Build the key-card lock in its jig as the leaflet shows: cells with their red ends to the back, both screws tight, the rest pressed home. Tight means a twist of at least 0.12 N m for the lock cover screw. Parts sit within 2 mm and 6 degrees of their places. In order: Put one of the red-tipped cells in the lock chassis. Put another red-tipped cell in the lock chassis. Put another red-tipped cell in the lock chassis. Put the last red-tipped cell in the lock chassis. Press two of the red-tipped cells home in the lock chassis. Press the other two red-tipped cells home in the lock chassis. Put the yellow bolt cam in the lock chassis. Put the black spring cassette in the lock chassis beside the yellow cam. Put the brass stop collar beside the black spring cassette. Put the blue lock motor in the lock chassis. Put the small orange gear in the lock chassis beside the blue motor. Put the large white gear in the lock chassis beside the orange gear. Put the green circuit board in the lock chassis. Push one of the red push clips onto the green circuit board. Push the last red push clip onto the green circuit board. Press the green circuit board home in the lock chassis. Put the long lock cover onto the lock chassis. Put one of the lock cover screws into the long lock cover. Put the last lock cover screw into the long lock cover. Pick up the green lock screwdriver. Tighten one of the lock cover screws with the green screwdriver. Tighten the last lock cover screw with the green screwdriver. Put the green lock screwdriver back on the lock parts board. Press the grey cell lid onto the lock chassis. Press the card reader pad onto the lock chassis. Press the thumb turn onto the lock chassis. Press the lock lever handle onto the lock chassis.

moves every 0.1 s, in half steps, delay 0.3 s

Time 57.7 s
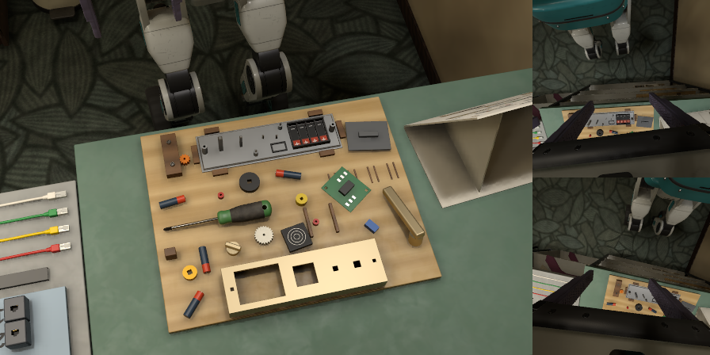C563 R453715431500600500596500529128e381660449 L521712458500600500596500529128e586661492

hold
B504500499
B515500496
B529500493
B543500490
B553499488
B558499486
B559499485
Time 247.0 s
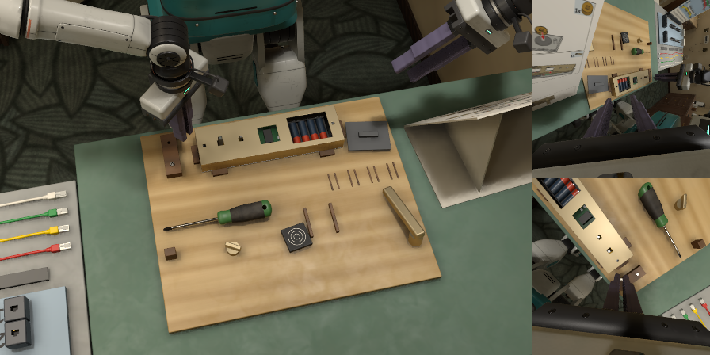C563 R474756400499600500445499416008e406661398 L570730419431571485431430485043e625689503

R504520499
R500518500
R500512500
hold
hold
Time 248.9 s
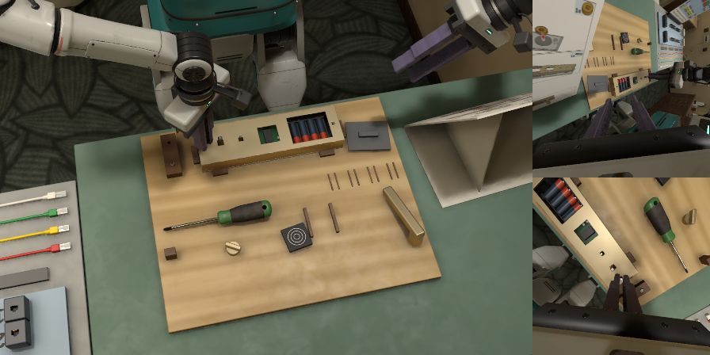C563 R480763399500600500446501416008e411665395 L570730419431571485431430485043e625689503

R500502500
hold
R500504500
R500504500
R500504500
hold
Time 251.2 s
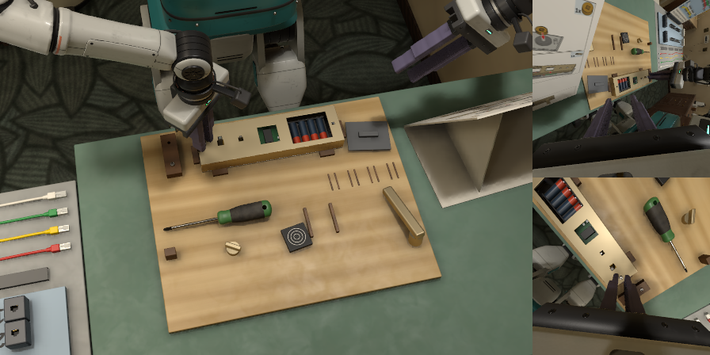C563 R479761399500600500446501416014e409664396 L570730419431571485431429485043e625689503

R452498476
R458500476
R466500480
R477500487
R485500492
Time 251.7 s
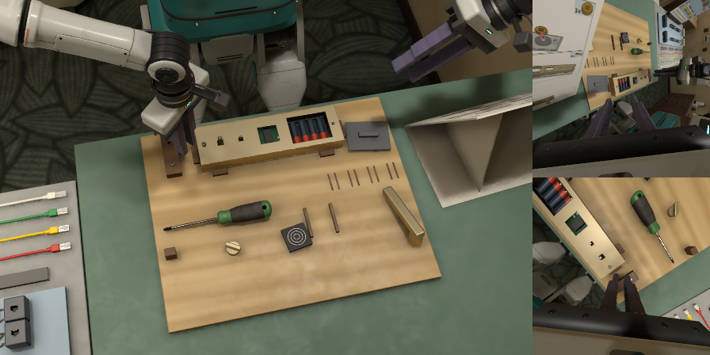C563 R469758394501600501446501416014e398664400 L570730419431571485431429485043e625689503

hold
hold
hold
hold
hold
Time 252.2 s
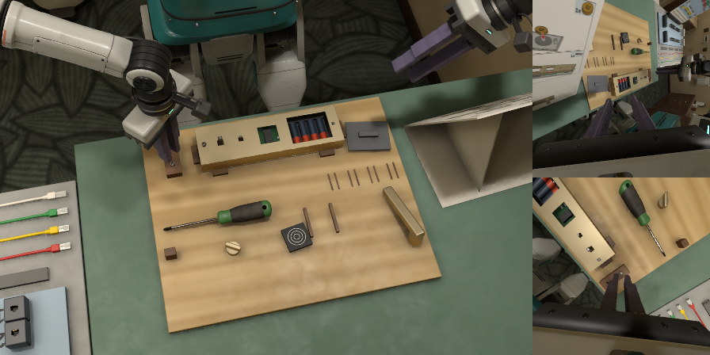C563 R464758391500600501446501416014e394665401 L570730419431571485431429485043e625689503

R500508500
R500518500
R500528500
R502534499498500501500
R500534500
R500528500
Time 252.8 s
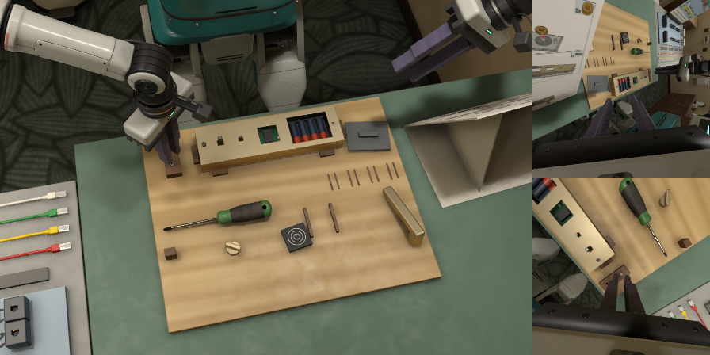C563 R464761391500600501446501416014e395666401 L570730419431571485431430485043e625689503

R500520500
R500514500
R500510500
R500506500
hold
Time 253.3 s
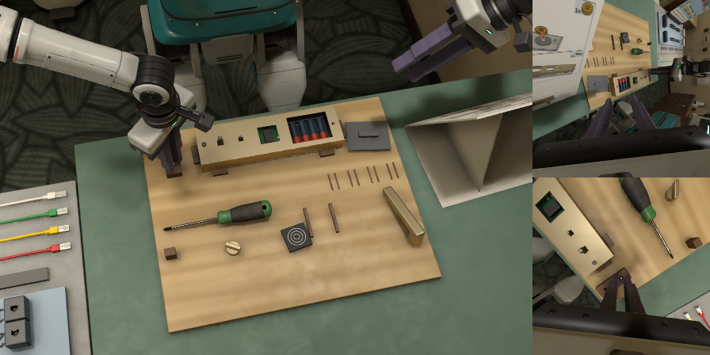C563 R464768391500600500446500416014e397669399 L570730419431571485431430485043e625689503

hold
R500500500500502500486
hold
hold
hold
hold
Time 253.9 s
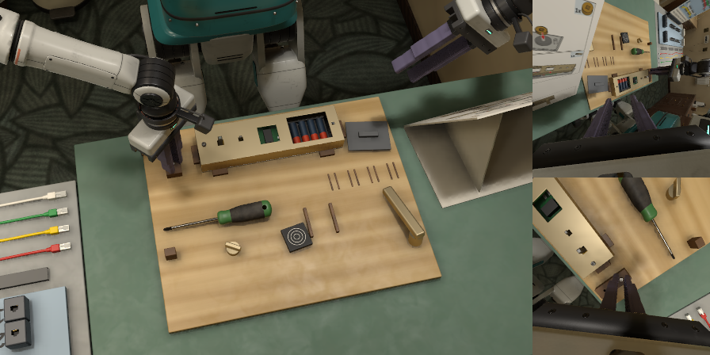C563 R464769391500600500445500416014e397670398 L570730419431571485431429485043e625689503

hold
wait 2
R500490500
R502478499e502482506
R507464502
R515454506
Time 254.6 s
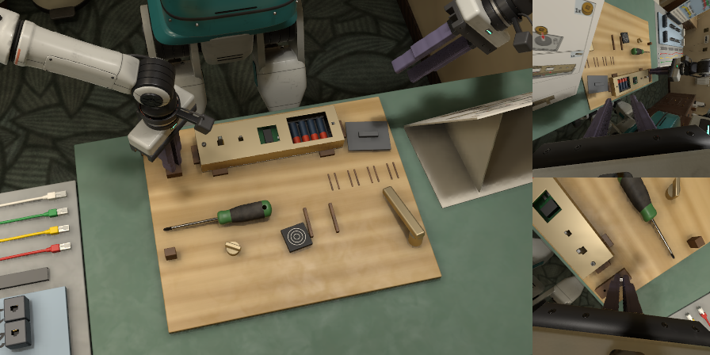C563 R464768391500600500445500416008e396670399 L570730419431571485431429485043e625689503

R535460510
R557472515
R583484521
R599492526
R606498528e608490477
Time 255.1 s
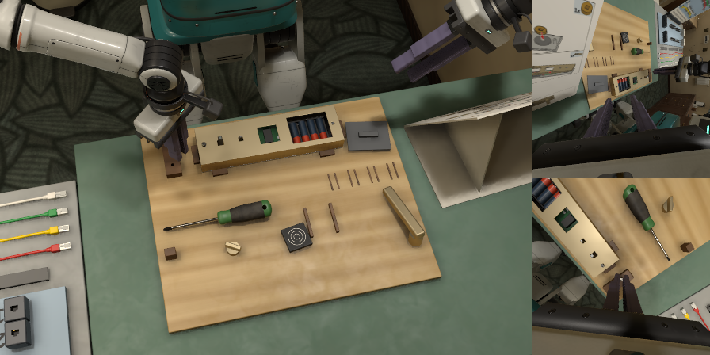C563 R474758393500600500445500416008e402664398 L570730419431571485431430485043e625689503

R606498528
R606498528
R608498528
R608498528
R606498528
